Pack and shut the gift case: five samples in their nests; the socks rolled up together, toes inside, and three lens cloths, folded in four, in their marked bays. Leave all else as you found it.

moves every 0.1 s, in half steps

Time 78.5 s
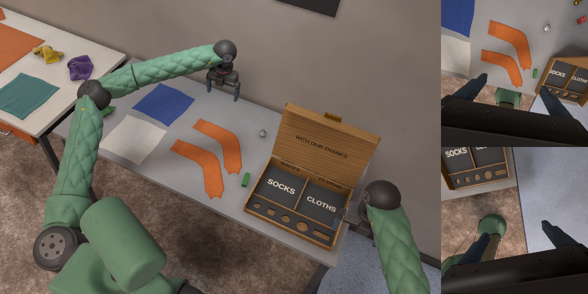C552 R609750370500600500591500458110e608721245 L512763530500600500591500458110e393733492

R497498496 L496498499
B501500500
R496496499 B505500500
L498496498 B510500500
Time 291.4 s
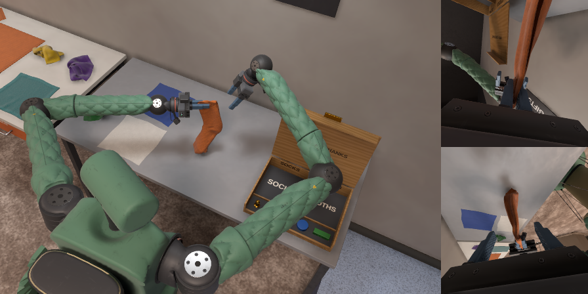C552 R521776537446584498505500400087e600762427 L499781535600501505495501600007e319778514

R524492499499500533500
R520492498498500529503
R516492499499500523500
R512494498499500516500
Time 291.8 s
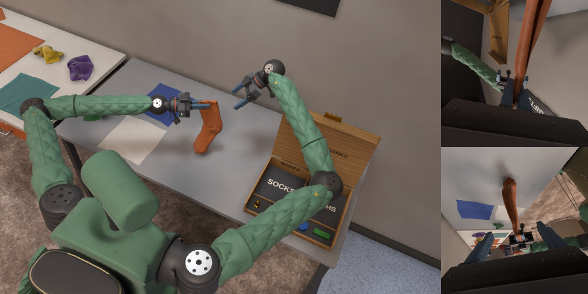C552 R525775537432573497505500400090e602770424 L499781535600501505495501600007e318778514

hold
hold
hold
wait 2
L501496496506500501500
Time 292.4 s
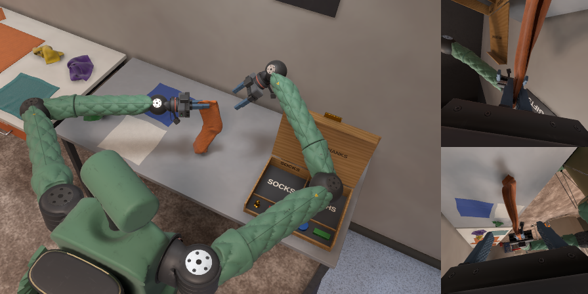C552 R525775537430571496505500400090e603771423 L498781535600500505495501600007e318778514

L501496496515500501500
L501496496527500501500
L502496498535500501500
L502496498539500502500
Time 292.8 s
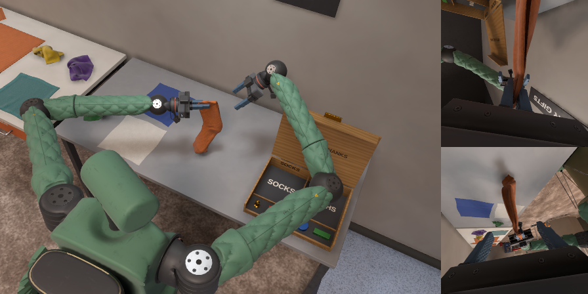C552 R525775537430571496505500400090e603771423 L498781535600500505495484599007e318779514

L503496495539500502500
L503498495541500502500
L503498495542500504500
L501496496540500504500
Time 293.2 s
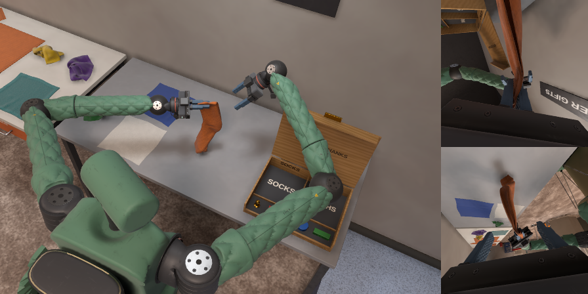C552 R525775537430571496505500400090e603771423 L499781536600501505496457590007e319779514

L501494494539500502500
L501496494539500502500
L503494495539500502500
L503494495541500502500
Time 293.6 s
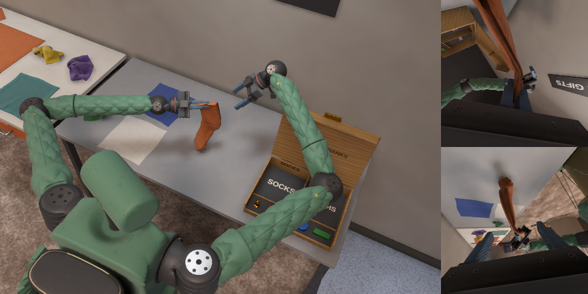C552 R525775537430571496505500400090e603771423 L498781535600501505497433574007e318778514

L503496493541500502500
L503496493539500502500
L505494493539500502500
L505494493541500502500
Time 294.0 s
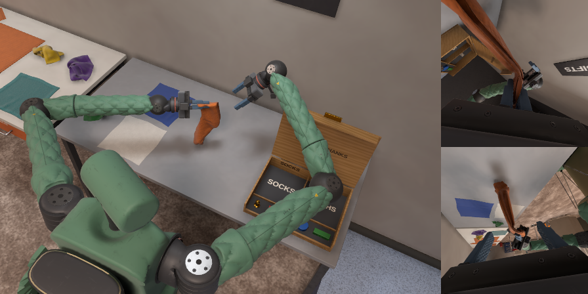C552 R525775537430571496505500400090e603771423 L498781536600501505498417555007e318778514

L504494491541502502500
L504496491539502502500
L504498491539500502500e513536503
L504494491539500502500e517528505
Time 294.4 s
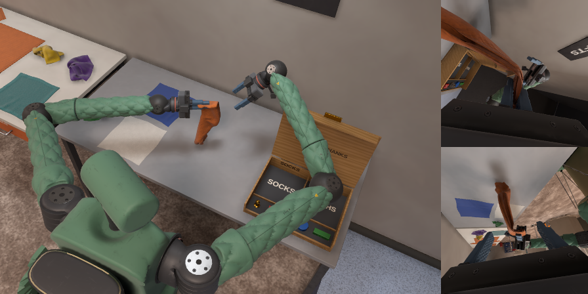C552 R525775537430571496505500400090e603771423 L499781535600501504499403526007e319784514

R501496496 L504494491539500502500e517538503
L504496491541500502500e516548501
L503496493541500502500e516544501
L503498493539500502500
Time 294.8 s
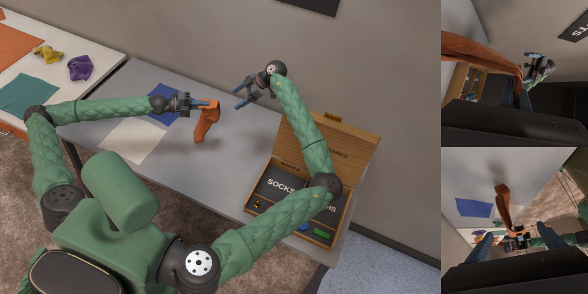C552 R525775537430571496505500400090e602772423 L499781535600501504501400497007e319789513

L503494493539498502500
L505496493539498502500e513532501
L505494493541500502500
L504500491539500502500e515532501
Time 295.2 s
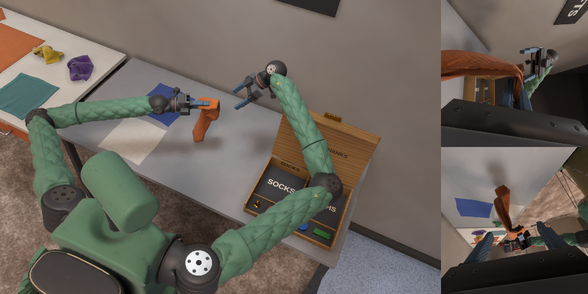C552 R525775537430571496505500400090e603772423 L499781535600501505502405469007e320793513

L503494493539500502500e513514503
L503496493541500502500
L503498493541500502500
L503496493541500502500
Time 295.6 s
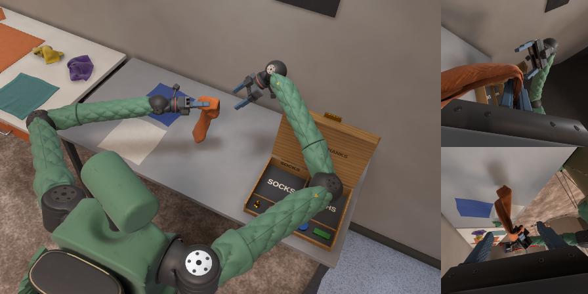C552 R525775537430571496505500400090e602772423 L499781535600501505503418443007e320795512

L503494493539500502500
L503496493539500502500e513512503
L503496493539500502500
L503496493541500502500
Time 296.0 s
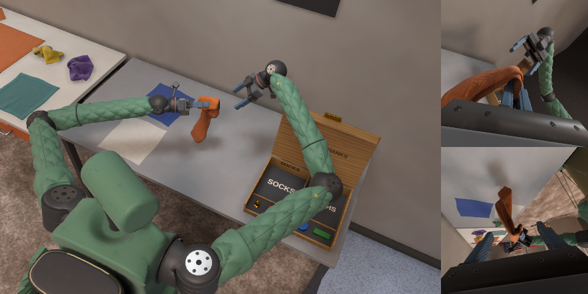C552 R525775537430571496505500400090e602772423 L499781535600501504504437423007e320795512

L503496493541500502500
L503496495541500502500
L503496493539500502500e511510504
L503496493539500502500
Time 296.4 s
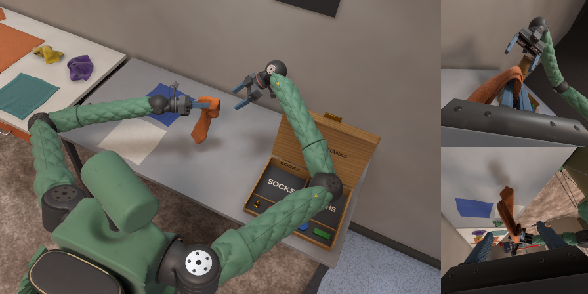C552 R525775537430571496505500400090e603772423 L499781535600501504504462408007e320797512

L503494493539498502500
L503496493539500502500
L503496493541500502500
L503498493539500502500
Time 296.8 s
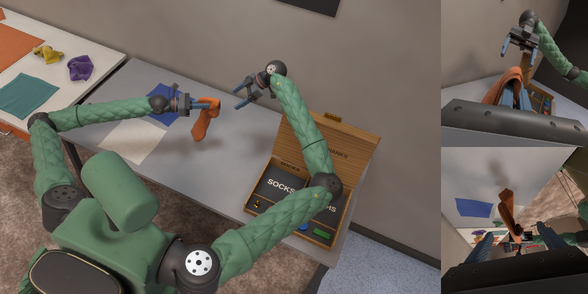C552 R525775537430571496505500400090e602772423 L498781535600501504505490401007e320797512

L503496495539500502500
L503496495541500502500
L503496493541500502500
L503496493539500502500e511508504
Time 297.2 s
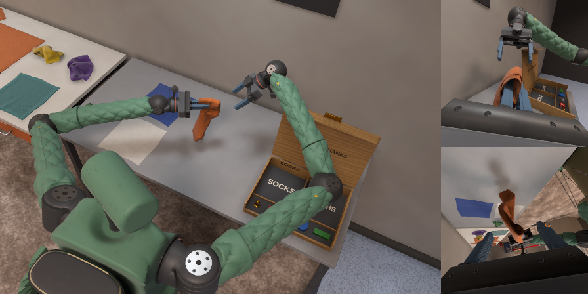C552 R525775537430571496505500400090e602772423 L498781535600500505504518402007e321799512

L503496493539500502500
L503494493539500502500
L503498493541500502500
L503496495539500502500
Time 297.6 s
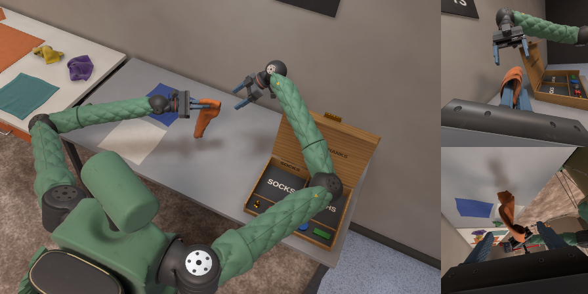C552 R525775537430571496505500400090e602772423 L499781535600501504504545411007e321800512

L503496495539498502500e511508504
L503494493539498502500
L501496494539500502500
L503496493533500501500
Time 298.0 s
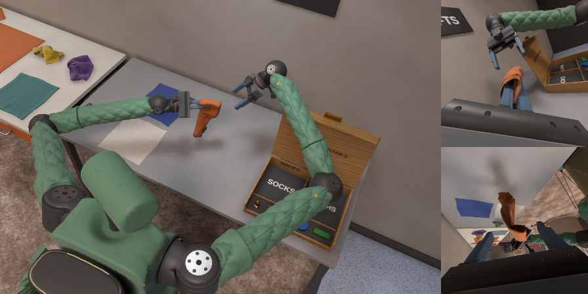C552 R525775537430571496505500400090e602772423 L498781535600501505503568427007e321800512

L503496495525500501500
L503496493513500501500
hold
hold
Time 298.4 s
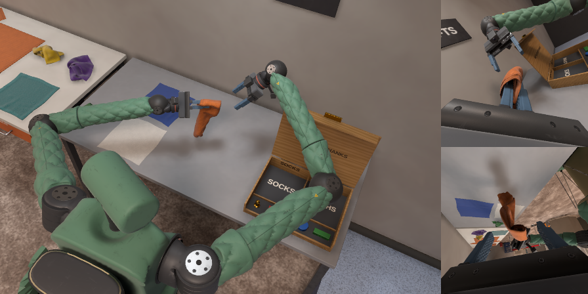C552 R525775537430571496505500400090e602772423 L498781535600501505503576435007e321800512

hold
hold
hold
hold
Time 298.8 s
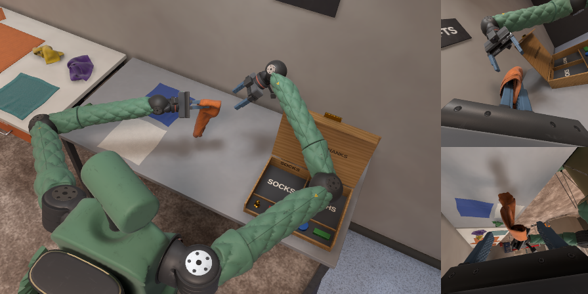C552 R525775537430571496505500400090e602772423 L498781535600501505503576435007e321800512

hold
hold
hold
hold
hold
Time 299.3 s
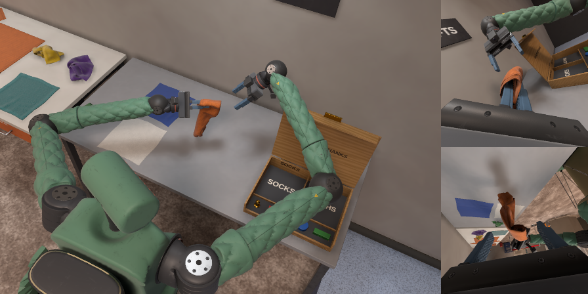C552 R525775537430571496505500400090e602772423 L498781535600501505503576435007e321800512

hold
hold
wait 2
L503496495
hold
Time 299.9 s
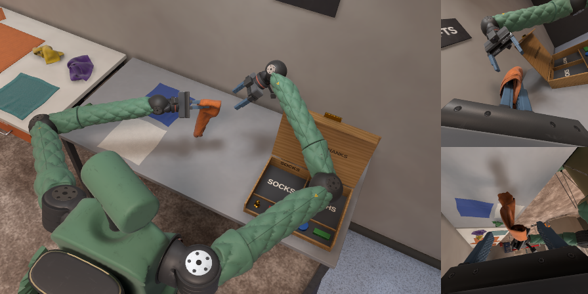C552 R525775537430571496505500400090e602772423 L498781536600501505503576435007e321800512

L503496495502498500500
L502496498
L502496500502498500500
L502496500502496500500
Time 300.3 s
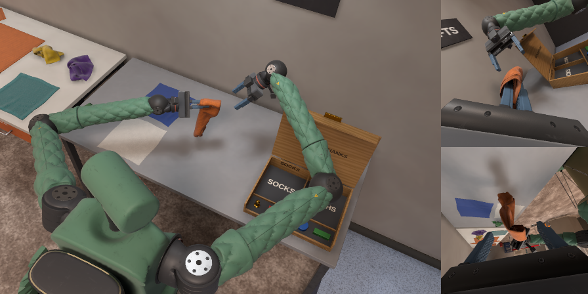C552 R525775537430571496505500400090e602772423 L498781536600500506503576435007e321800512

L504496499502496502500e515516503
L502496502502496502500e517522503
Re492498512 L503496504504494501500
L502492508506492501500
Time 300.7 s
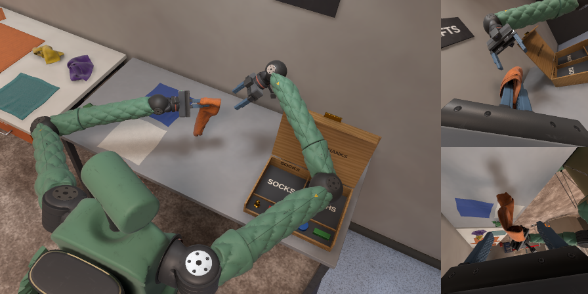C552 R525775537430571496505500400090e603771423 L499781538600501509505577437007e322804511

L502490508506492501500e515512503
L502490508508492500500e511500504
L501486506513492501500e512488508
L501486504519494504500e504472511
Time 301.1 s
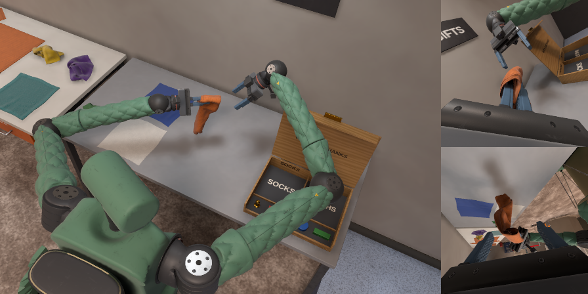C552 R525775537430571496505500400090e603770423 L499779540599501515508581442007e323805511

L502488500526496507500e499454515
L502490498528498506500e499446515
L501492496528500506500e497444513
L501494496530500508500e499442513
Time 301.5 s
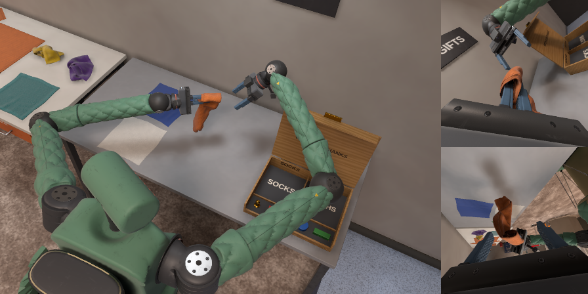C552 R525775537430571496505500400090e603771423 L499778541599502517505591458007e321796513

L501494496533502510500
L501494494537504509500
L501496494541504510500e504438511
L501498494545504511500
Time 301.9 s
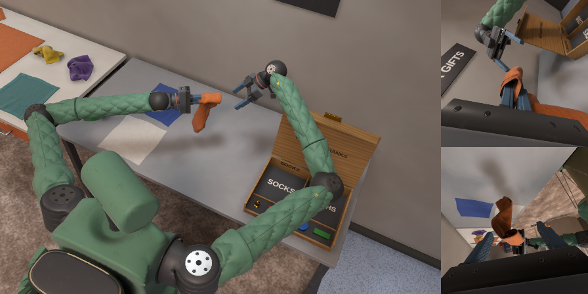C552 R525775537430571496505500400090e603770423 L499777541599504516498598483007e320785514

L501496496551504512500e508434511
L503496495562504514500
L503496493575506515500
L503496493587508517500
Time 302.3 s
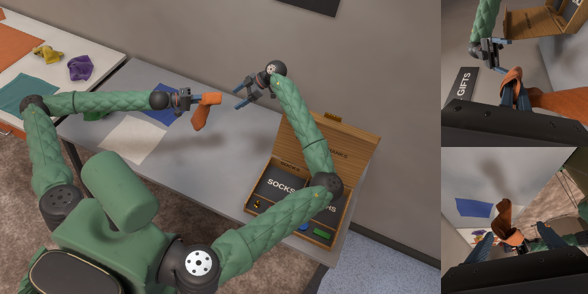C552 R525775537430571496505500400090e603771423 L499777540599507515490596526007e319774515

L501496496593508517500
L501496494595510515500
L501496494593510514500
L501496496592508512500
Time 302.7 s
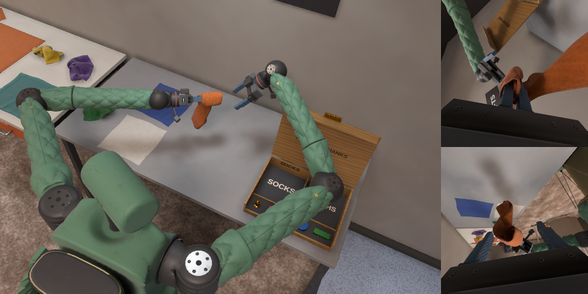C552 R525775537430571496505500400090e603771423 L499777540599508514484557581007e319765515

L501496496588508510500
L501496494583508507500
Re491506514 L501494494575508505500e511510506
L503496493570508504500
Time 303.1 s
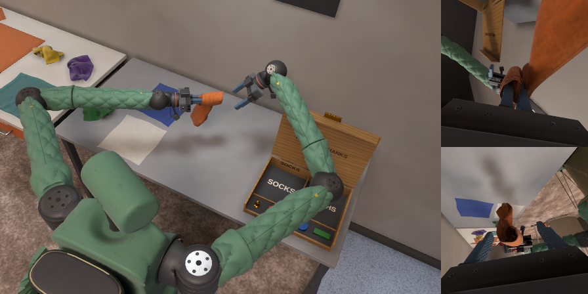C552 R525775537430571496505500400090e603771423 L499777540599505512488501599007e319765515

L503492493566508505500
L502496491558506502500
L500496492549506500500
L500498490539506500500
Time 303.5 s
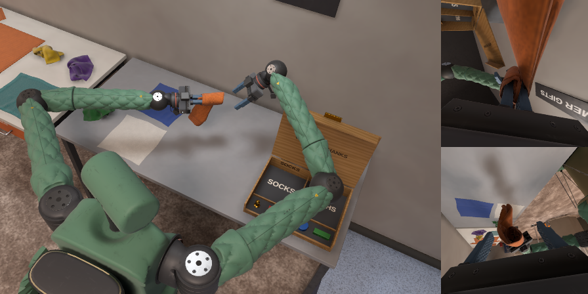C552 R525775537430571496505500400090e603771423 L499777539600503509493460591007e319768515

L502496489531506500500
L502498489524504499500
L502500489518502500500
L502502489515502501500
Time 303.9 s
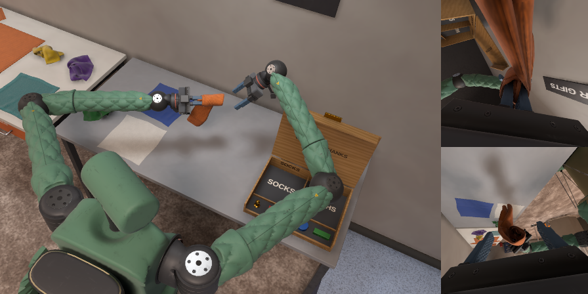C552 R525775537430571496505500400090e603771423 L499777537600501506496443582007e319772515

L502502489510502500500
L502506489508502500500e513540503
L500506492506502499500e509542502
L501506494506500501500e509542502
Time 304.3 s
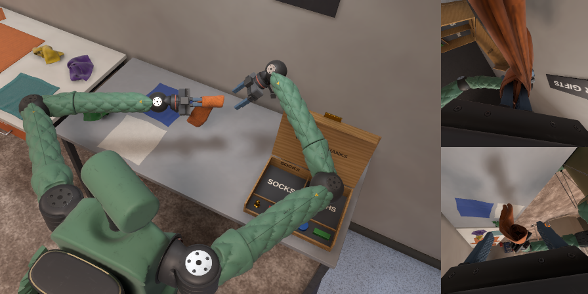C552 R525775537430571496505500400090e603770423 L499778536600501505496439579007e319775515

L501508494504500501500e509540502
L503502493506500501500
L503504493
L503500493
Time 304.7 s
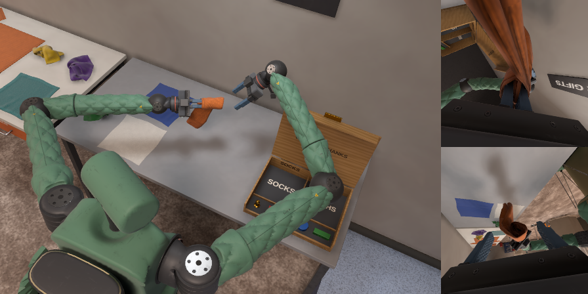C552 R525775537430571496505500400090e603771423 L499780536600501505497437577007e319778514

L503498493502500500500
L503498493
hold
hold
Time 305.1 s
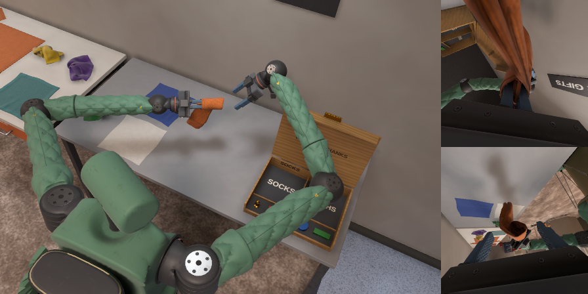C552 R525775537430571496505500400090e603771423 L498781536600501505497436577007e318780514

hold
hold
hold
L505496493
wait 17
L503496493504500499500
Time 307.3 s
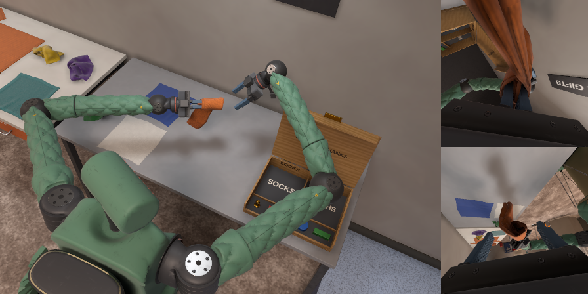C552 R525775537430571496505500400090e603771423 L499781536600501505497436577007e319779514

L503496493512500500500
L503496493527500503500
L505494493547498502500
L507494493566498505500
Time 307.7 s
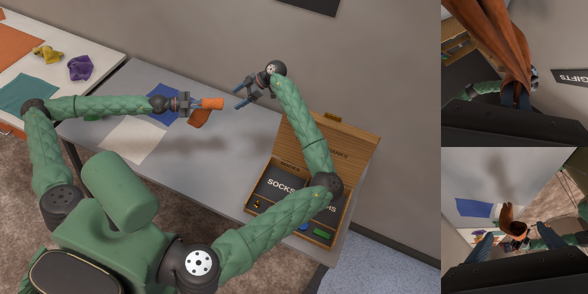C552 R525775537430571496505500400090e603771423 L499781536600500505497424564007e319779514

L506496491583500505500e513514505
L506494491591500506500
L502500491595500507500
L503494493599500506500
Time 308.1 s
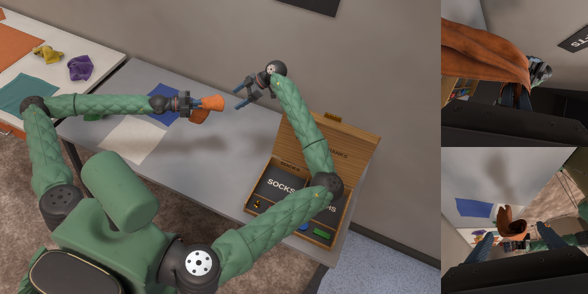C552 R525775537430571496505500400090e603770423 L499781536600501505500400506007e319776515

L504498491593500505500
L504498489585500505500
L504498489572502503500
L502496489551502502500e512468508
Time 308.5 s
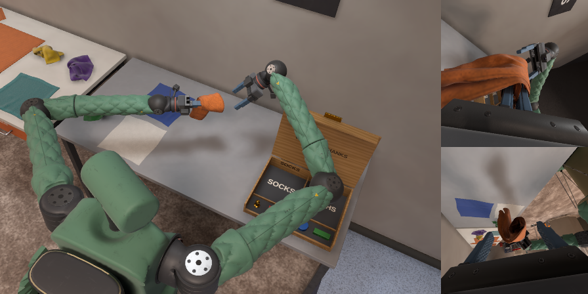C552 R525775537430571496505500400090e603770423 L499781536600501505503414448007e319777514

L502494491533500501500e512480508
L502502491513500501500e509492506
Le512482508
hold
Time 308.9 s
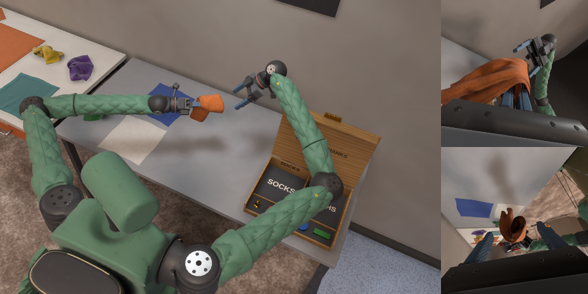C552 R525775537430571496505500400090e603771423 L499781536600501505504423436007e319776514

hold
hold
hold
L503496495502500500500
